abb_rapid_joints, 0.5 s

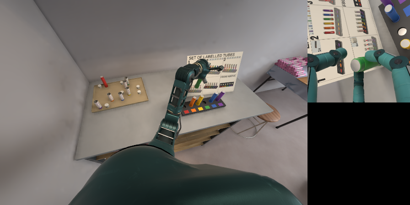R joints 40 40 109 -29 -67 -165, 481 -458 238, 28 -64 -71, -29 65 -70, 33, tips 0 -32 153, 18 11 153, -18 11 153. Torso joints 605. Base. Head -18 53. Camera 100 -23 641, 56 -19 -80, -32 -95 0
MoveAbsJ [39.8,39.6,108.8,-29.0,-67.3,-165.3], vmax, fine, tool0;
g_MoveTo 32.9;
Set_thumb [0.0,-31.7,152.7];
Set_index [18.4,10.6,152.9];
Set_middle [-18.4,10.7,152.9];
Set_torso [605.0];
Set_base [0.0,0.0,0.0];
Set_head [-18.4,53.5];

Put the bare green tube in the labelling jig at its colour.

MoveAbsJ [48.6,35.0,104.5,-30.1,-58.9,-161.1], vmax, fine, tool0;
g_MoveTo 18.2;
Set_index [12.6,7.1,150.6];
Set_middle [-12.3,7.2,150.3];
